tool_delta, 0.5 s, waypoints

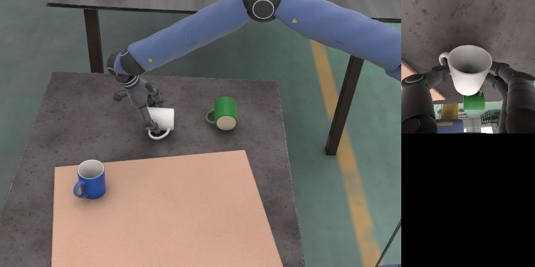R -100 1225 1397, 42 90 8, -1 -9 100, 74, tips 0 -48 177, 15 49 178, -15 49 178. Camera 1271, 3 68 73, 100 -4 0

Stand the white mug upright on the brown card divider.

R486487471501509498481t500533492i500473496m500471495
